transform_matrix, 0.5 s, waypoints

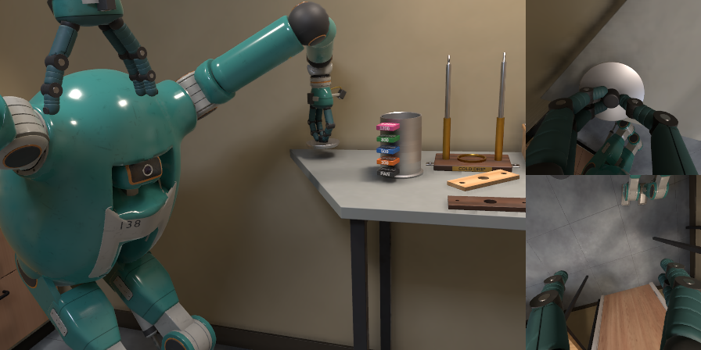R 402 -250 315, 0 0 -100, 0 100 0, 126, tips 0 -75 146, 12 74 147, -12 74 147. L 237 602 61, 0 0 -100, 86 -50 0, 13, tips 0 15 144, 12 -16 146, -12 -15 146. Base. Camera 969 -656 382, -58 76 -28, 80 59 -8
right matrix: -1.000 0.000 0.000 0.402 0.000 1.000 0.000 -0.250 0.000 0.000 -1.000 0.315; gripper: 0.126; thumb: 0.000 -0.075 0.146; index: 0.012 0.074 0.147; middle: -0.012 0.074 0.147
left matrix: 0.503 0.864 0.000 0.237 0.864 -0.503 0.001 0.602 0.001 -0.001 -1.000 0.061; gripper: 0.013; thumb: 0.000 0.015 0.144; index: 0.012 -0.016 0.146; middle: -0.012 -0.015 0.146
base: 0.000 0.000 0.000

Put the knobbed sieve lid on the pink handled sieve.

left matrix: 0.499 0.867 0.001 0.341 0.867 -0.499 0.002 0.569 0.002 -0.001 -1.000 0.172; gripper: 0.000; thumb: 0.000 -0.004 0.135; index: 0.012 -0.001 0.140; middle: -0.012 -0.001 0.140
